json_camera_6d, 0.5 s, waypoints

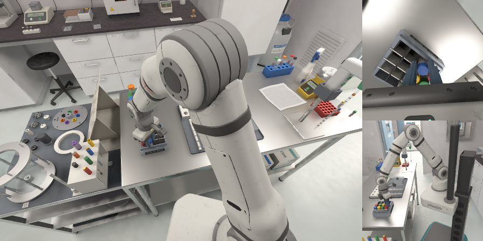R -137 94 730, 0 63 78, -50 67 -55, 21. Base. Head 13 51. Camera 700, 0 -63 -78
{"arm": {"position": [-0.137, 0.094, 0.730], "rotation": [0.867, 0.387, -0.315, -0.499, 0.673, -0.546], "gripper": 0.021}, "base": [0.000, 0.000, 0.000], "head": [0.227, 0.890]}

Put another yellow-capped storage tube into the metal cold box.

{"arm": {"position": [-0.136, 0.091, 0.726], "rotation": [0.867, 0.382, -0.321, -0.499, 0.676, -0.542], "gripper": 0.036}, "base": [0.000, 0.000, 0.000], "head": [0.227, 0.890]}
